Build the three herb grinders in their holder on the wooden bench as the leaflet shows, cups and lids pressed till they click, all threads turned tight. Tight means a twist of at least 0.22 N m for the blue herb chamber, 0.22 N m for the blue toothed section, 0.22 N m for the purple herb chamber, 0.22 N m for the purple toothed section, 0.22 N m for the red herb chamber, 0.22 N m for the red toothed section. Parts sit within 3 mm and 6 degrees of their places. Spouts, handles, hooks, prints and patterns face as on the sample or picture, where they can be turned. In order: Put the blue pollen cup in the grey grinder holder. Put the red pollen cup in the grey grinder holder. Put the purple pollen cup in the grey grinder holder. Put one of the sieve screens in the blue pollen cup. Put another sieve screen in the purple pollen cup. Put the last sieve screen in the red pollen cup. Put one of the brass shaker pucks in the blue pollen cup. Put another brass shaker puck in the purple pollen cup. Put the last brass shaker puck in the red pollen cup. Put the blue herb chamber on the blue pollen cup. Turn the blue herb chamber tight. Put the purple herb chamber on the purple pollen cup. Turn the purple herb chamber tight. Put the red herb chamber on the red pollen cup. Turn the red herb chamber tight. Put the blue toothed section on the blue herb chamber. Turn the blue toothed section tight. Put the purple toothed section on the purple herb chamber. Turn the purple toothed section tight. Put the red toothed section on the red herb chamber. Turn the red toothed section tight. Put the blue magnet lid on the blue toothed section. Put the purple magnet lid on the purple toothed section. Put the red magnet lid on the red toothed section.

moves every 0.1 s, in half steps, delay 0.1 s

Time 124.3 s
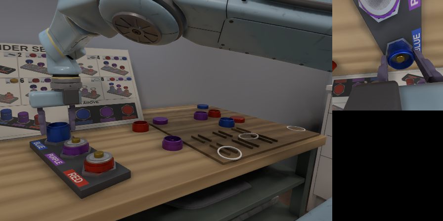C512 R440539381500600500417500444051e495480323

hold
R497500504500482500500
hold
hold
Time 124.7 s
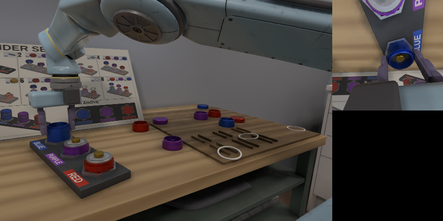C512 R440539381500600500425500434051e495479324

R502500502500500500510
R504500503500500500509
R504500503
hold
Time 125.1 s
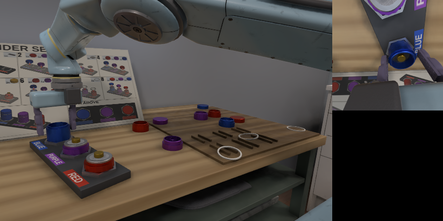C512 R440539382500600500425500434060e495479324

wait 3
R500480500
R502454502500496500500
R513428517500482500500
R528422532500464500500
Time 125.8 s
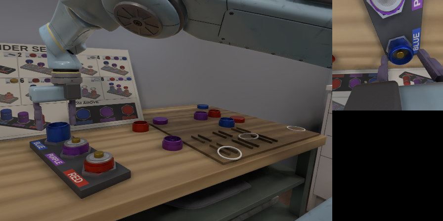C512 R440535382500600500426500433060e496476324

R549446554500438500500
R562480569500418500500
R567504574500410500500
R568510570500408500500e525470548
